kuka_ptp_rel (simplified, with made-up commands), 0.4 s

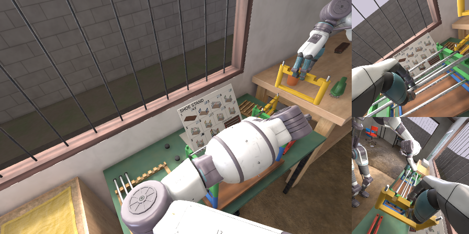R joints 64 65 -34 103 113 -92 -55, 569 -353 447, -1 3 -100, -1 100 3, 12, tips 21 41 153, 34 74 155, 9 74 154. L joints 82 35 -84 135 34 -101 92, 510 -1 296, 3 0 -100, -100 -1 -3, 8, tips 22 -43 153, 34 -72 155, 9 -72 154. Torso joints 542. Base. Camera 211 444 918, 68 -30 -67, -51 -85 -13

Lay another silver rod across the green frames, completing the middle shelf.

R: GRIP(0.0)
L: PTP_REL {A1 -1.53, A2 0.35, A3 -1.03, A4 -0.47, A5 -2.48, A6 1.38, A7 0.15}
L: GRIP(0.0)
